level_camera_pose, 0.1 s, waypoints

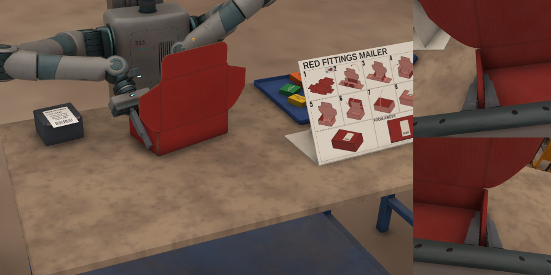R -155 889 1554, 45 61 -65, -82 0 -57, 10. L 43 895 1698, 45 64 -62, -81 0 -59, 10. Base. Camera 917, 0 49 87, 100 -1 0
R461722639545561435418500443010 L511724675545564438419500441010 B500500500

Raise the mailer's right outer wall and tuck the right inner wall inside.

R461728638546560434418501443008 L512726674548560435420500441008
